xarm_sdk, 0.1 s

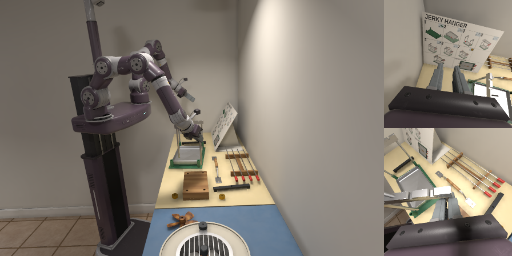R 505 3 221, 20 67 -71, 96 -28 0, 9. L 276 549 319, 72 26 -65, 35 -94 0, 26. Base. Camera 866 -1042 631, -34 89 -30, 94 34 -5
right.set_servo_cartesian([504.7, 3.4, 221.1, 179.7, -44.7, 74.1])
right.set_gripper_position(83)
left.set_servo_cartesian([276.2, 549.5, 318.6, 179.6, -49.8, 20.7])
left.set_gripper_position(232)
base.move(0.0, 0.0, 0.0)

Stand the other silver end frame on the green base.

right.set_servo_cartesian([485.2, 47.0, 237.2, 180.5, -45.5, 87.9])
right.set_gripper_position(0)
left.set_servo_cartesian([275.9, 549.5, 318.6, 179.6, -49.9, 20.7])
